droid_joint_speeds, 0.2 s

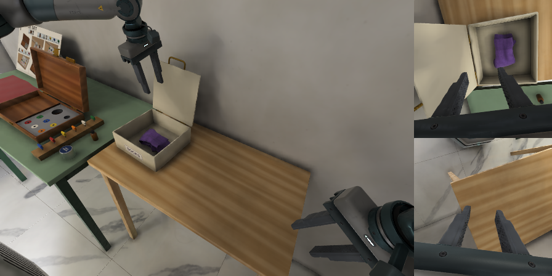R joints 112 73 -102 129 -76 73 -105, 475 -300 982, 14 32 -94, 33 88 35, 49. L joints 117 52 -104 102 -82 86 -40, 638 324 1059, 22 0 -98, -98 -2 -22, 59. Torso joints 637. Base. Camera 193 -191 1405, 64 38 -67, 57 -82 8

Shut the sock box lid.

[-0.01, 0.00, -0.01, 0.00, -0.01, -0.01, 0.00, 0.61, 0.31, -0.11, 0.08, -0.25, 0.00, 0.06, -0.11, 0.65, 0.005, 0.000, 0.000, 0.00]
